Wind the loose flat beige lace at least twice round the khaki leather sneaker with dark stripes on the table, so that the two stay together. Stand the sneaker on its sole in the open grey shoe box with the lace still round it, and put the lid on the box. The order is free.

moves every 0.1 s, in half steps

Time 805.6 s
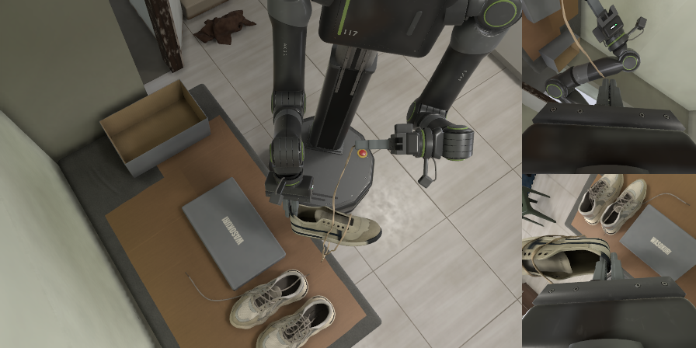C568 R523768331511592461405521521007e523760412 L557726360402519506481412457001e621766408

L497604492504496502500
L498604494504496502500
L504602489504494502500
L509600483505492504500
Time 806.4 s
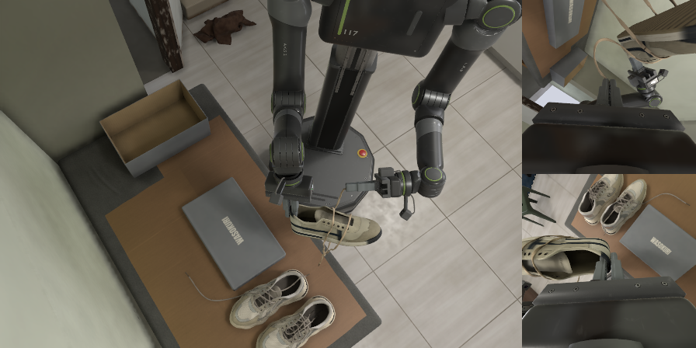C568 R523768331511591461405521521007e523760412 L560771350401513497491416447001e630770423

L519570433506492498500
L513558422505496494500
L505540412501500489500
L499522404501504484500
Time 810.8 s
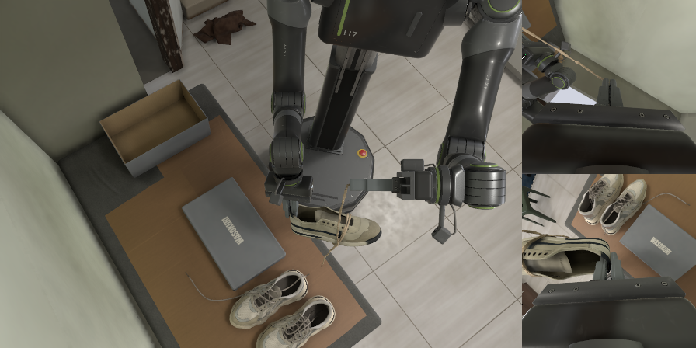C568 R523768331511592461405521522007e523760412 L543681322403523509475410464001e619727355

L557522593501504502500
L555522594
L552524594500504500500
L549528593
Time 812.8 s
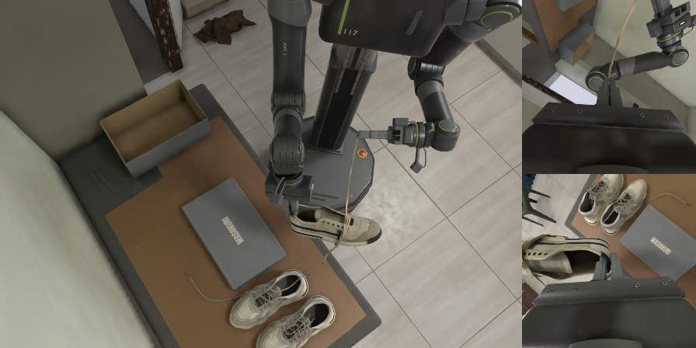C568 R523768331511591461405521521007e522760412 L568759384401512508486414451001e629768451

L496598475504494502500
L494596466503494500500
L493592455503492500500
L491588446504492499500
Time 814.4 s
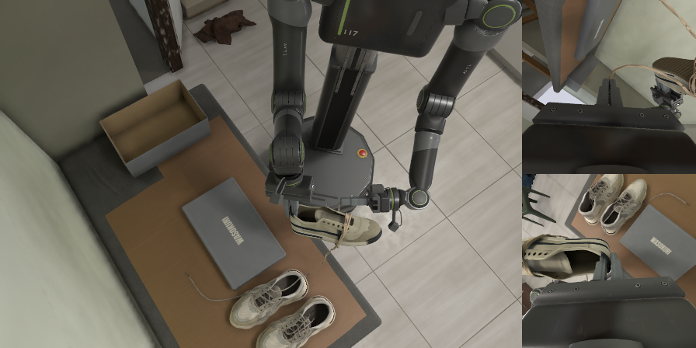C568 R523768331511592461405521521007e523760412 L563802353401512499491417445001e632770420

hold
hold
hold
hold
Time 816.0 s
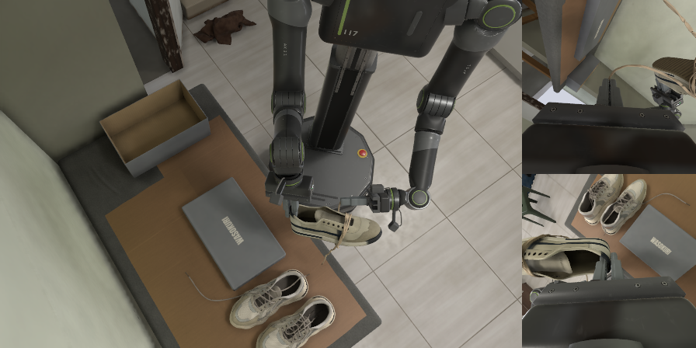C568 R523768331511592461405521522007e523760412 L563802353401512499491417445001e632770420

hold
hold
hold
hold
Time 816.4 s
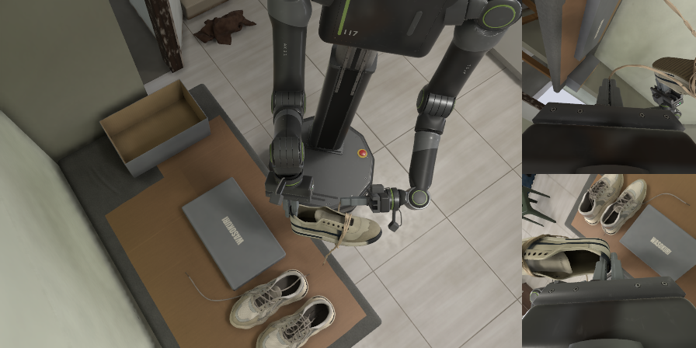C568 R523768331511592461405521521007e523760412 L563802353401512499491417445001e632770420

hold
hold
hold
hold
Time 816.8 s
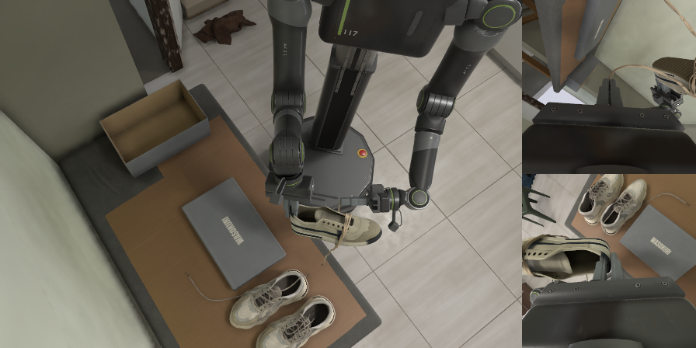C568 R523768331511592461405521521007e523760412 L563802353401512499491417445001e632770420

hold
hold
hold
hold
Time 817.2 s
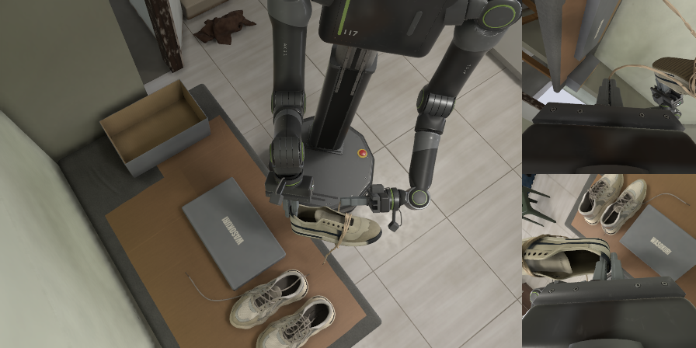C568 R523768331511592461405521522007e523760412 L563802353401512499491417445001e632770420

hold
hold
hold
hold
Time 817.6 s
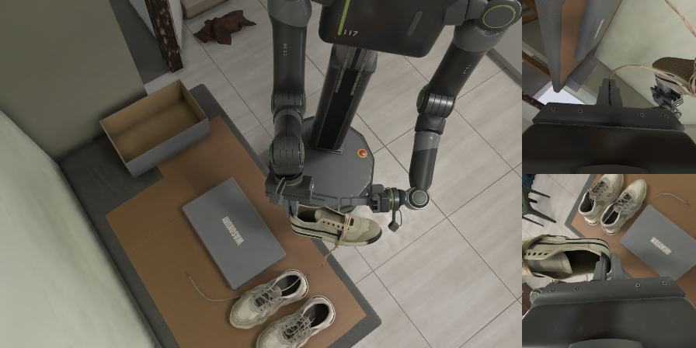C568 R523768331511592461405521522007e523760412 L563802353401512499491417445001e632770420

hold
hold
hold
hold
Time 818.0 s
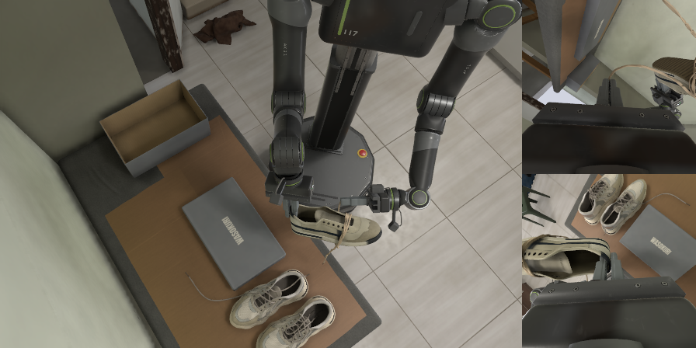C568 R523768331511592461405521522007e523760412 L563802353401512499491417445001e632770420

hold
hold
hold
L501506504502500499509
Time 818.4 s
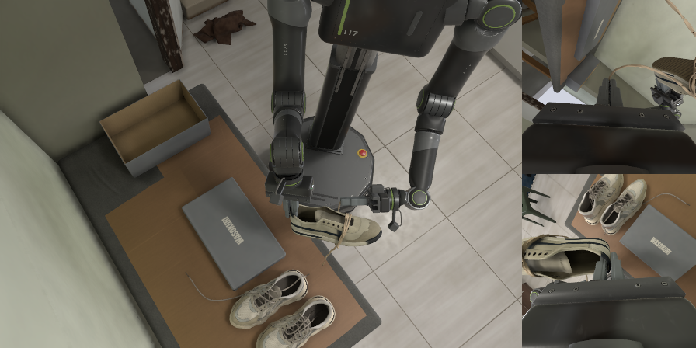C568 R523768331511592461405521522007e523760412 L563802353401512499491417445001e632770420

L502516509
L503524513
L504528515498500501521
L504526515
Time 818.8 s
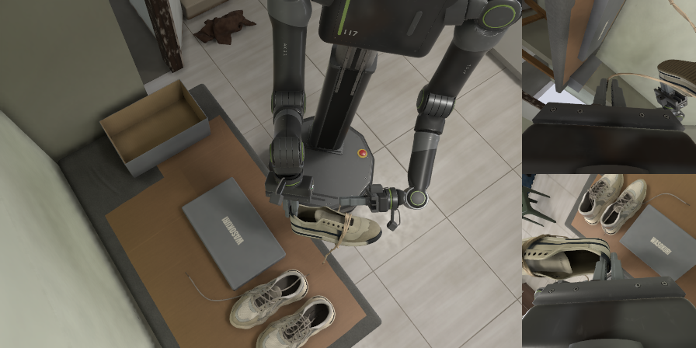C568 R523768331511592461405521521007e523760412 L563808355401512499491417444016e632770420

L503520510500500500514
L502510506
L501502504
hold
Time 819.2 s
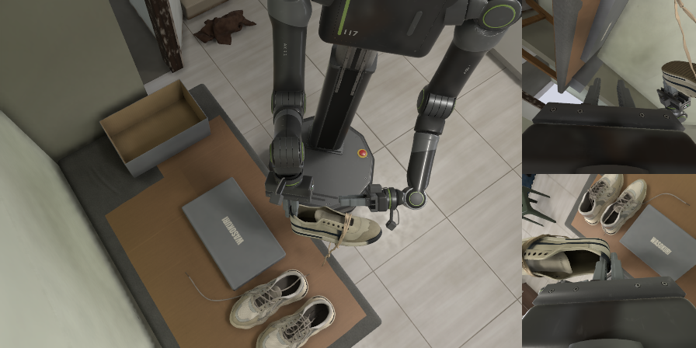C568 R523768331511592461405521522007e523760412 L564810356401512499491417444030e632770420

L505498504
L527496502
L551492501
L557492502
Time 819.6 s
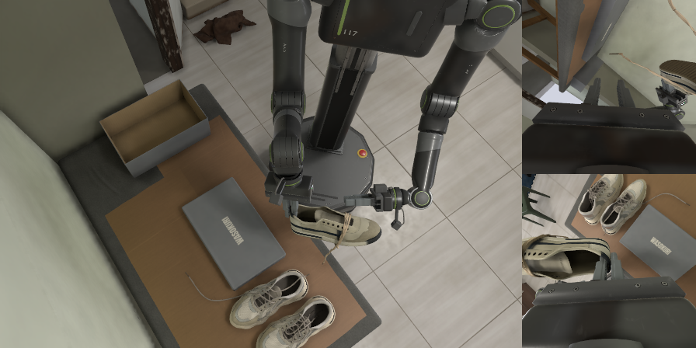C568 R523768331511592461405521521007e523760412 L569810356401512499491418444030e636770421

L548492503
L528494504
L510498503
hold
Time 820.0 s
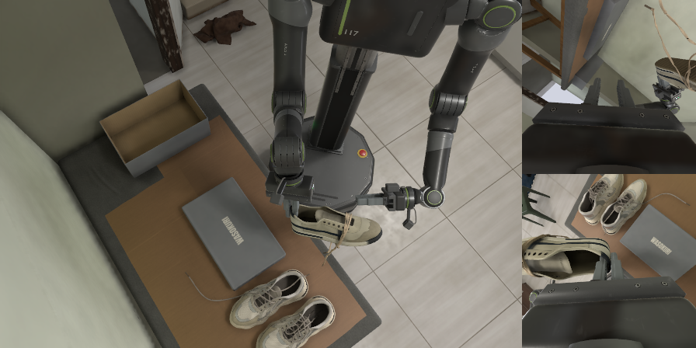C568 R523768331511592461405521522007e523760412 L576809356401512499491418444030e641770422

hold
hold
hold
hold
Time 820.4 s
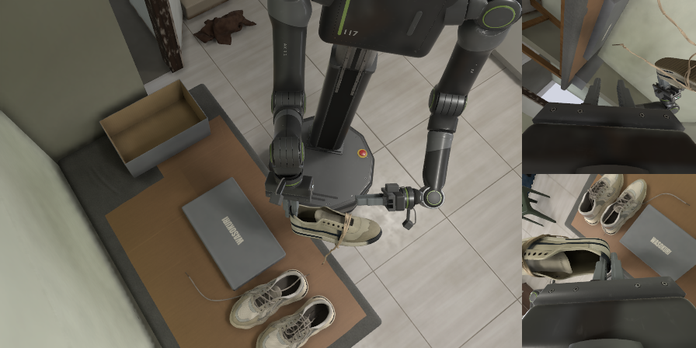C568 R523768331511592461405521522007e523760412 L576809356401512499491418444030e641770421

hold
hold
hold
hold
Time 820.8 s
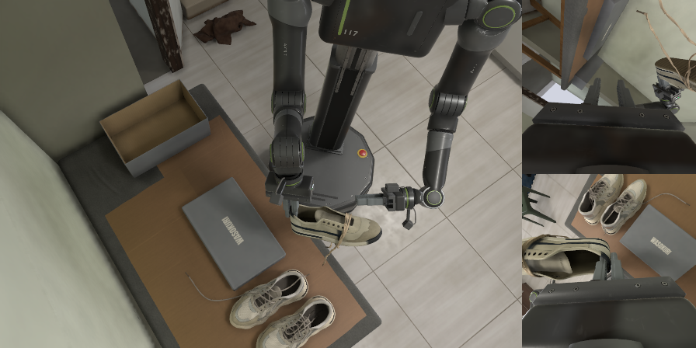C568 R523768331511592461405521522007e523760412 L576809356401512499491418444030e641770421

hold
hold
hold
hold
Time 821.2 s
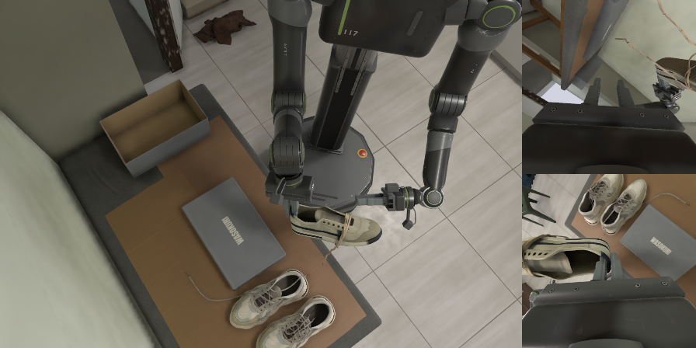C568 R523768331511592461405521522007e523760412 L576809356401512499491418444030e641770421

hold
hold
hold
hold
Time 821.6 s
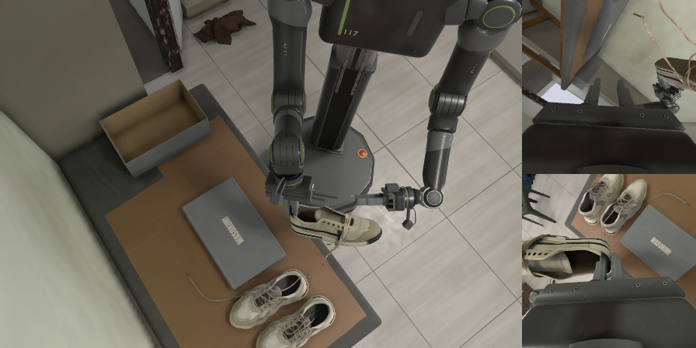C568 R523768331511592461405521522007e523760412 L576809356401512499491418444030e641770421

hold
hold
hold
hold
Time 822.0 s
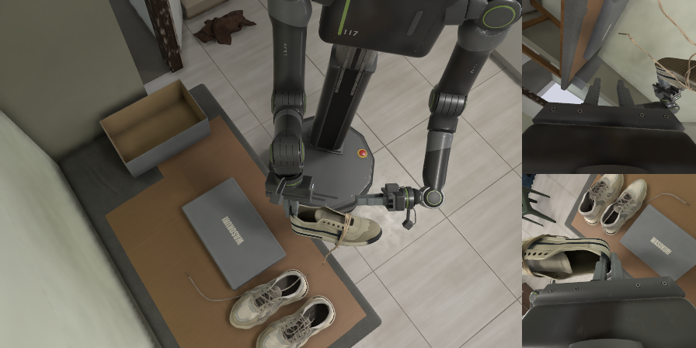C568 R523768331511592461405521522007e523760412 L576809356401512499491418444030e641770421

hold
hold
hold
hold
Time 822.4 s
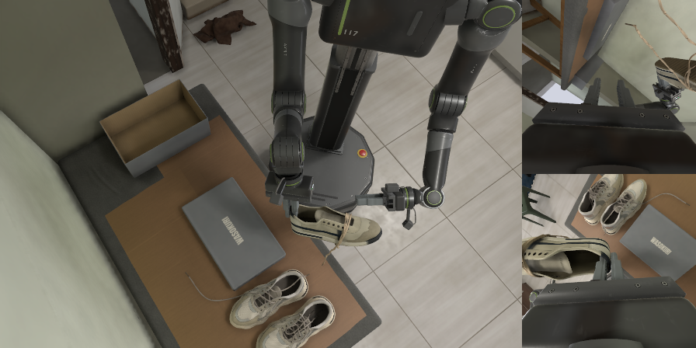C568 R523768331511592461405521522007e523760412 L576809356401512499491418444030e641770421

hold
R489494506499496498500
R476492511498490497500
R457488520496482495500
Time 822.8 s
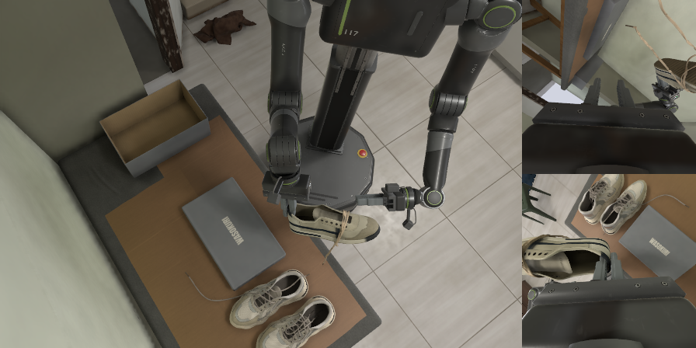C568 R521767332513591461404521518007e518760413 L576809356401512499491418444030e641770422

R440484531495476494500
R425480540496470495500
R417480546499466498500
R416480552501466502500
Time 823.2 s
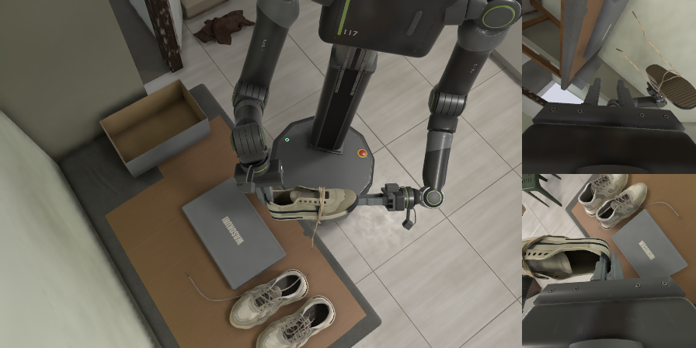C568 R505764340524590464403524495007e492758418 L576809356401512499491418444030e641770421

R416480555502466503500
R417480556505468504500
R417480556508470504500
R416480555509474505500 L501498502
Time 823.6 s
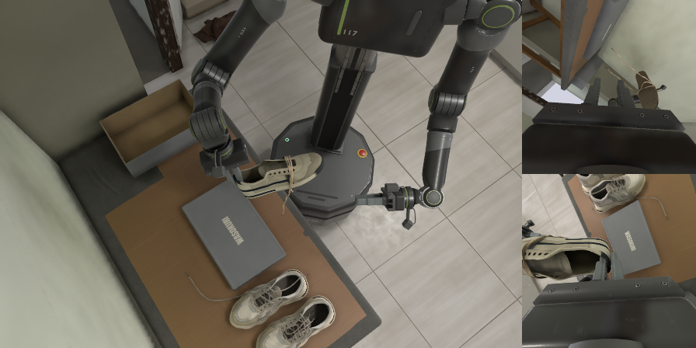C568 R486760352529592474406521472007e466748428 L576809356401512499491418444030e641770421

R415480553509476508500
R415478553508476507500
R414476552509478505500
R412474550509480505500
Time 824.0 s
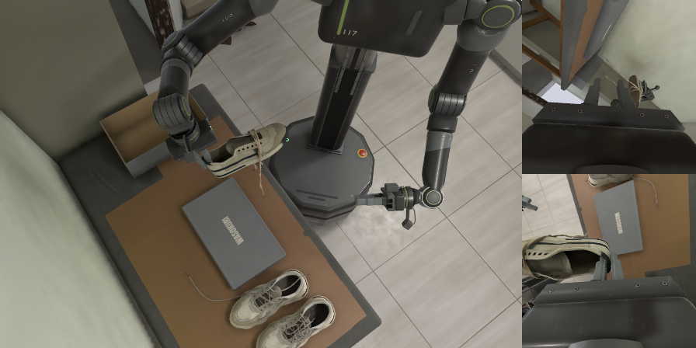C568 R466756363527595485412519456007e449734438 L576809356401512499491418444030e641770421

R412476550508482507500
R412476550506484505500
R412474550506484505500
R414474552505482506500
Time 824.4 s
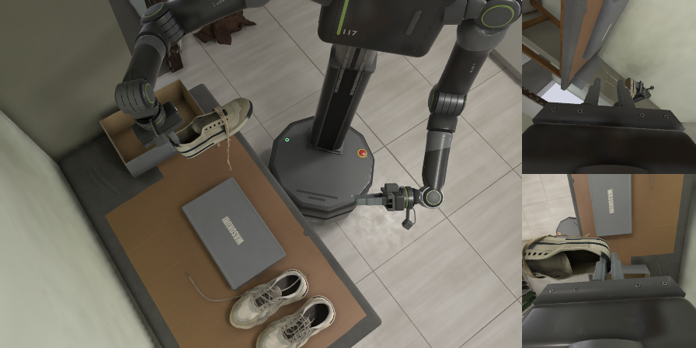C568 R446751374524597494418517445007e440719447 L576809356401512499491418444030e641770421

R416474552505482506500
R416476552505482506500
R416478555505482506500
R417478559505482506500
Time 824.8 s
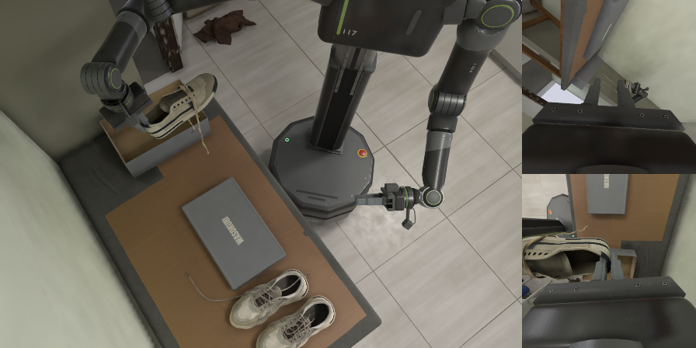C568 R426746385520598500426515434007e435706454 L576809356401512499491418444030e641770421

R418480564506482505500
R422482566506480505500
R426484568506480505500
R433486567506480505500
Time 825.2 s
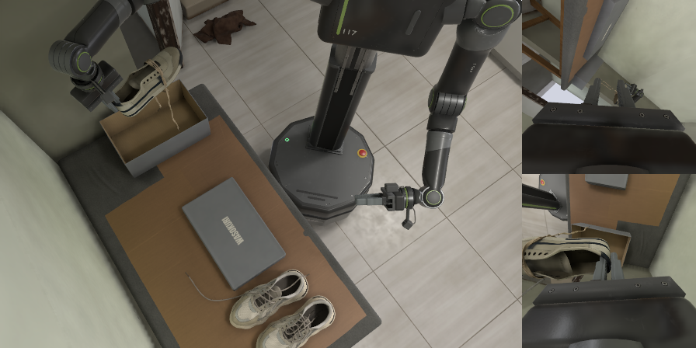C568 R407743399515599507437515424007e433696460 L576809356401512499491418444030e641770421

R442488562507480502500
R460492549506486501500
R477494533504492502500
R492496516
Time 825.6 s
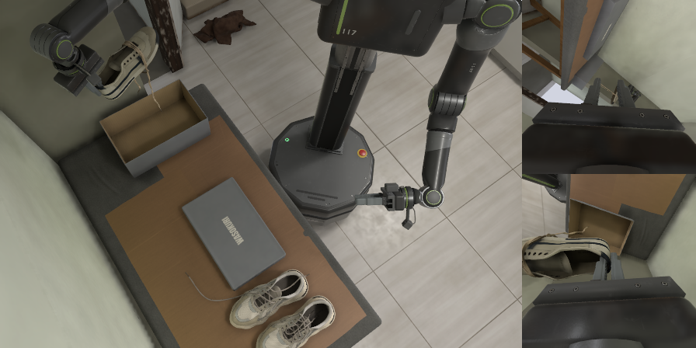C568 R397742409512599511445516418007e432691463 L576809356401512499491418444030e641770421

R502496506503498500500
hold
hold
hold
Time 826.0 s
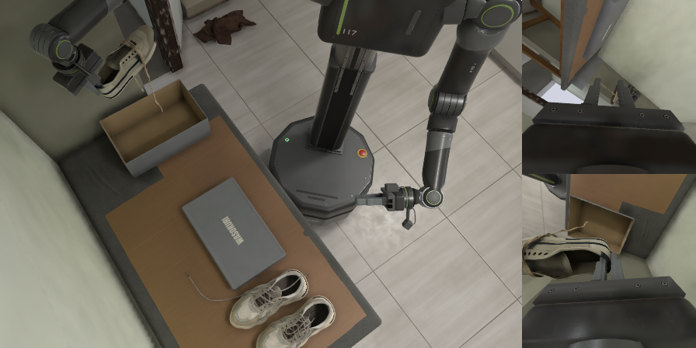C568 R396742409512599512446516417007e432692463 L576809356401512499491418444030e641770421

hold
R506496505
R509494505
R508494507
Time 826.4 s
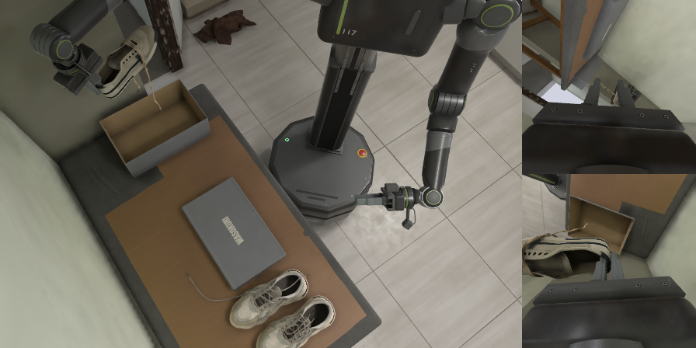C568 R397742409512599512446516418007e432691463 L576809356401512499491418444030e641770421

hold
R505496504502500499500
hold
hold
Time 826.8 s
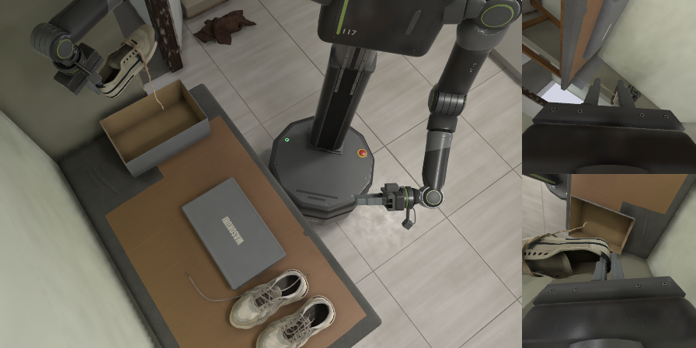C568 R397742409512599512446517418007e432691463 L576809356401512499491418444030e641770421

hold
hold
hold
hold
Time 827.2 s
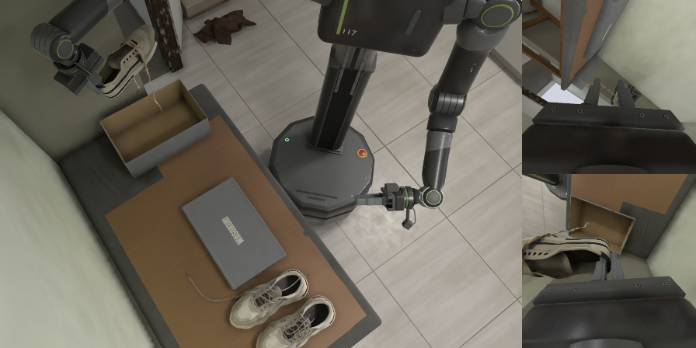C568 R397742409512599512446517418007e432691463 L576809356401512499491418444030e641770421

hold
hold
hold
hold
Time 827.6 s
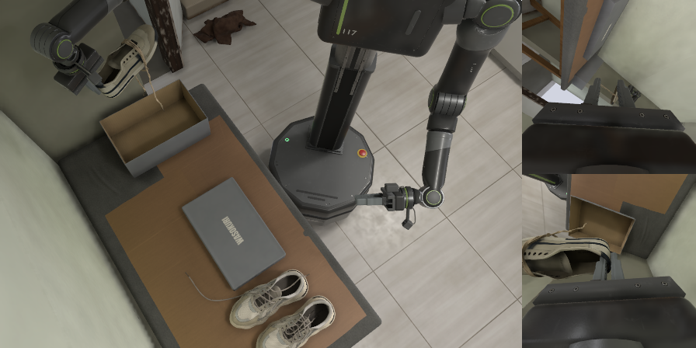C568 R397742409512599512446517418007e432691463 L576809356401512499491418444030e641770421

hold
hold
hold
hold
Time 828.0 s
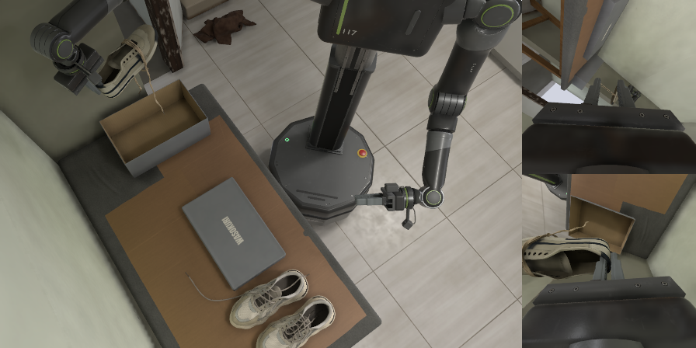C568 R397742409512599512446517418007e432691463 L576809356401512499491418444030e641770421

hold
hold
hold
hold
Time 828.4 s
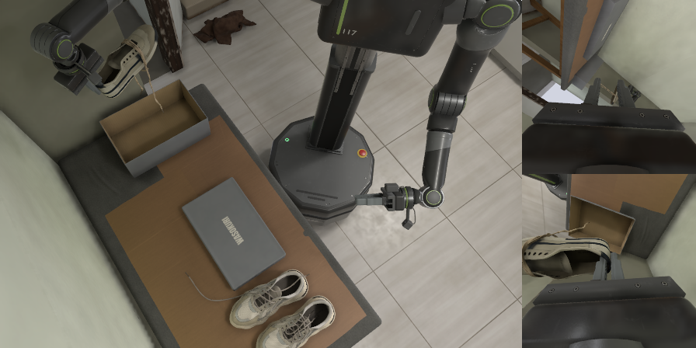C568 R397742409512599512446517418007e432691463 L576809356401512499491418444030e641770421

R505508506501502502500
R505522506500504500500
R505542506500506500500
R503562508500510500500
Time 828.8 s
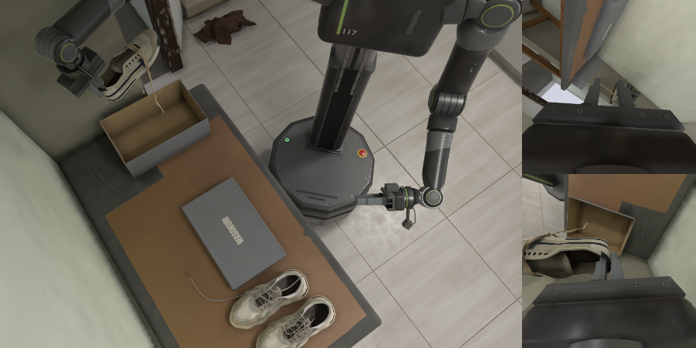C568 R397747410511599511443516419007e433694464 L576809356401512499491418444030e641770421

R502576506498512501500
R502580506497514502500
R503582508497514502500
R505584509498514501500
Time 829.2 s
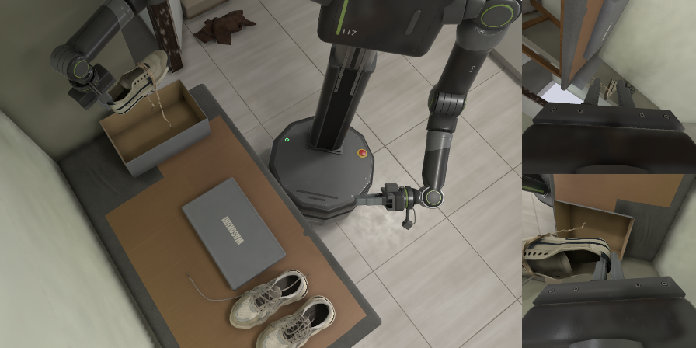C568 R397766410511599507435513425007e435705465 L576809356401512499490418444030e641770421

R503584508498514501500
R502584506498514501500
R502582506498514501500
R503582508500512503500
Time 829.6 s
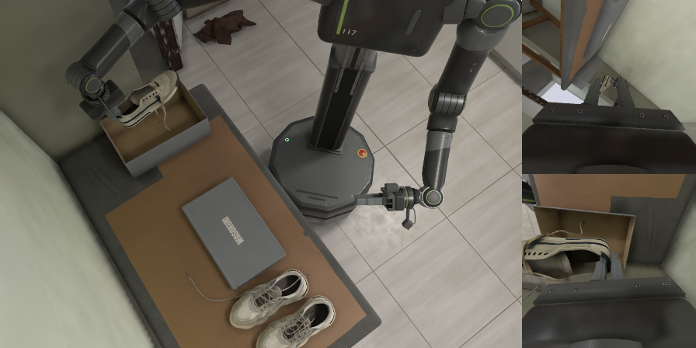C568 R397786411510599504427510432007e439717463 L576809356401512499491418444030e641770421

R503580508498512504500
R502580506497512502500
R504576505497508502500
R505572504496506505500
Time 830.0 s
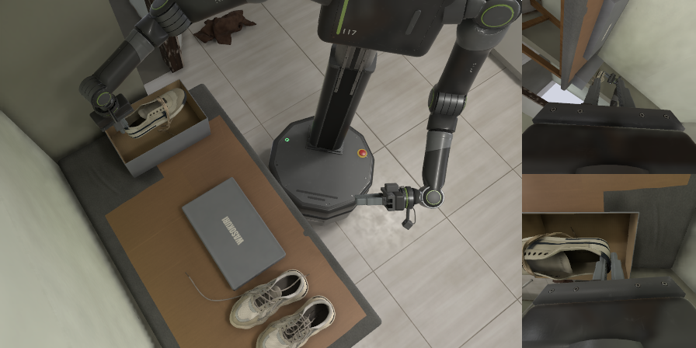C568 R397805412507600501422507438007e444728460 L576809356401512499491418444030e641770421

R506568505495504506500
R506564505495500506500
R506562505496500508500
R505560504498500507500
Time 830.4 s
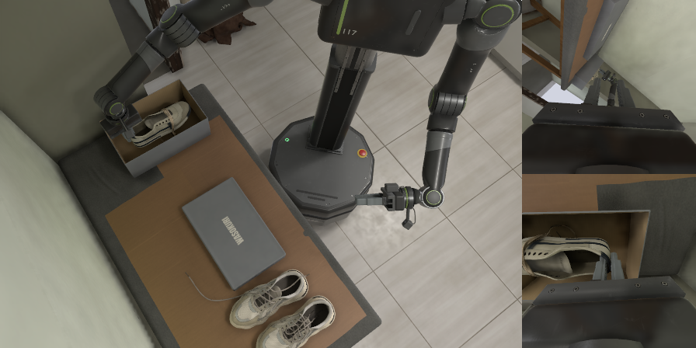C568 R397820413501600497421499439007e449735457 L576809356401512499491418444030e641770421

R505552504498500504500
R504542502497500502500
R502530503
R504520502
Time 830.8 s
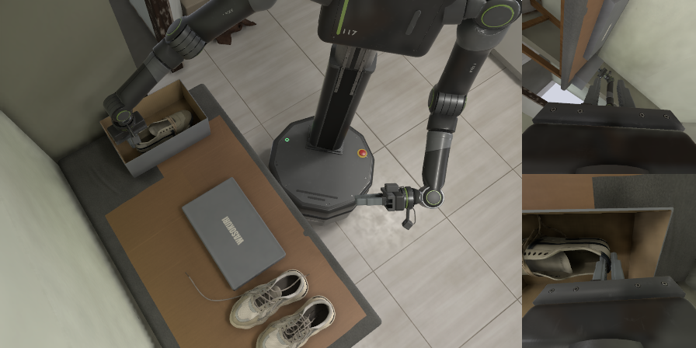C568 R397831413498600494421495439007e452739450 L576809356401512499491418444030e641770421

R504512502
R504504502
R504498502
hold
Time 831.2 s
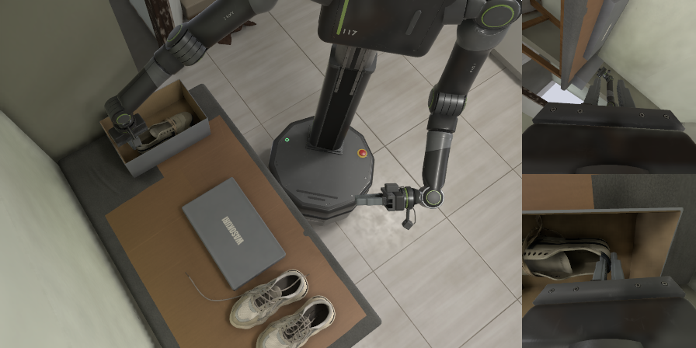C568 R397834413499600495421496439007e453739446 L576809356401512499491418444030e641770421

hold
hold
R504498502498500501519
hold
hold
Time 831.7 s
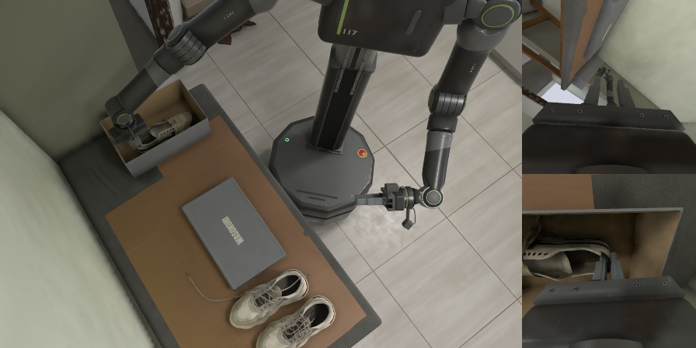C568 R397834413499600495421496439007e453740446 L576809356401512499491418444030e641770421

hold
hold
R502496503
hold
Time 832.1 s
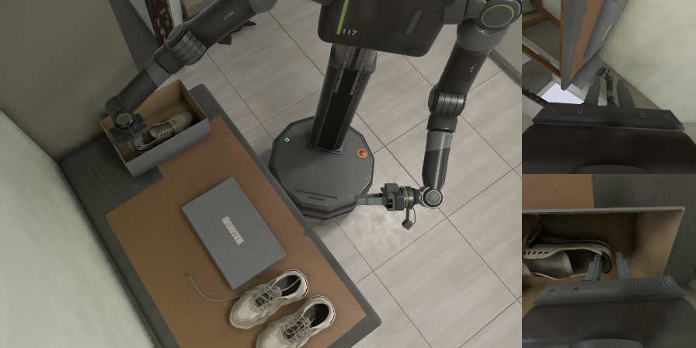C568 R397834413499600494421495439026e453740446 L576809356401512499491418444030e641770421

hold
hold
R503496500500500500503
R503490500
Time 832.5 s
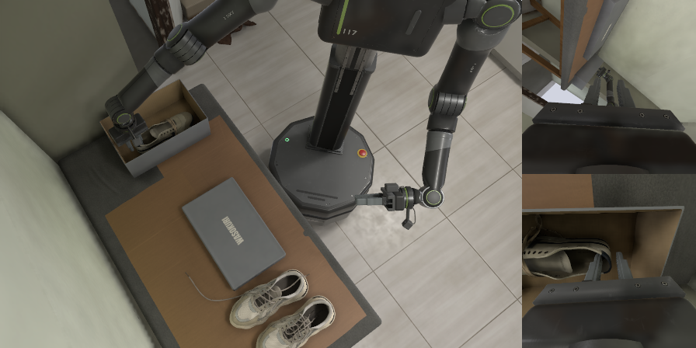C568 R397834413499600494421496439026e453740446 L576809356401512499491418444030e641770421

R504482502
R504466505
R504446505498500501503
R505430504498500501496
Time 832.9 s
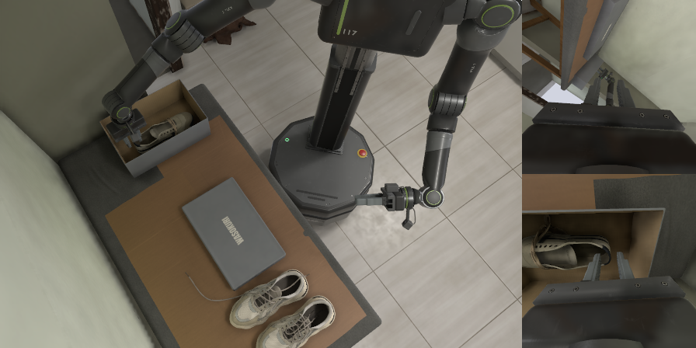C568 R397825414498600494421495439029e451738456 L576809356401512499491418444030e641770421

R509420498
R518424484498498501493
R531438468496494501500
R546460452494490502493
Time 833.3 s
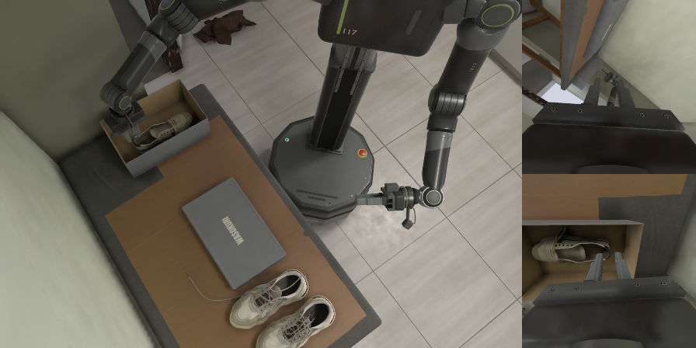C568 R402810409497600492423493437017e447732467 L576809356401512499491418444030e641770421

R561482438491486505500
R570496431486482505497
R575506430486480505500
R577512433485478507496
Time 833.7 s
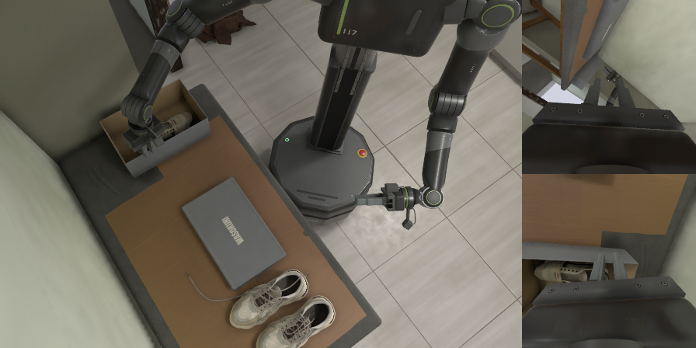C568 R417810393494598483433483428010e451737467 L576809356401512499491418444030e641770421

R578516434483478508500
R579520439482478506500
R578520437481478507500
R579522439480478510490
